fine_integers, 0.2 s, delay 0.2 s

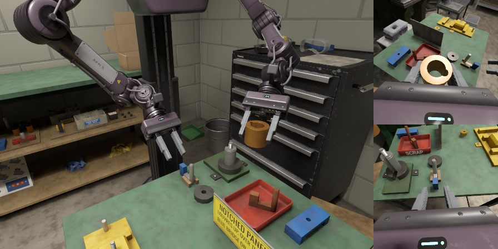R 380 -216 833, 80 -3 -60, -3 -100 0, 36. L 541 -72 913, 34 -76 -55, -91 -41 0, 57. Base. Camera 860 -488 1197, -75 49 -44, 57 82 -4
37982,-21623,83295,27986,-415,13935,3568,54109,-7170,91259,20060,-12905,10824,5719,0,0,0

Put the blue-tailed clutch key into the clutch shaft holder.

41965,-21713,80292,27870,-504,13977,3568,54068,-7123,91437,20022,-12918,10850,4716,-11,-15,1
